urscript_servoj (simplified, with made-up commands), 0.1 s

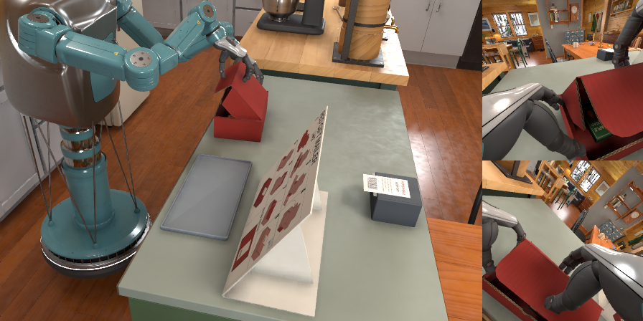R joints 84 7 -64 84 37 -95 61, 594 0 173, 0 0 -100, 100 1 0, 58, tips 15 9 125, 21 82 125, 4 82 125. L joints 43 12 -12 94 35 -78 35, 613 123 88, 1 -57 -82, -100 -6 3, 82, tips 17 2 124, 21 -96 126, 4 -94 125. Torso joints 261. Base. Camera 788 -1330 739, -10 82 -56, 99 14 4
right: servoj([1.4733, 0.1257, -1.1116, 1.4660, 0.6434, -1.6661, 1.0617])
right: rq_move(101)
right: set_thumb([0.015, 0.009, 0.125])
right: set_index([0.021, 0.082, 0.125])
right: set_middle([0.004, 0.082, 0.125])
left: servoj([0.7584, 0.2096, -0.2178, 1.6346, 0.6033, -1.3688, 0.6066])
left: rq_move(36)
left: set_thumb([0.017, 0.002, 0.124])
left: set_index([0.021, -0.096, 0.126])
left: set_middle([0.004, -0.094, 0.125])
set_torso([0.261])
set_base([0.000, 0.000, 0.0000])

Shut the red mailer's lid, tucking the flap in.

right: servoj([1.4491, 0.1358, -1.1328, 1.4810, 0.6040, -1.6371, 1.0760])
right: set_thumb([0.015, 0.012, 0.125])
left: servoj([0.7427, 0.2057, -0.2248, 1.6359, 0.5888, -1.3497, 0.6034])
left: rq_move(46)
left: set_thumb([0.011, -0.001, 0.124])
left: set_index([0.021, -0.095, 0.125])
left: set_middle([0.004, -0.095, 0.125])
set_base([0.000, 0.000, -0.0001])
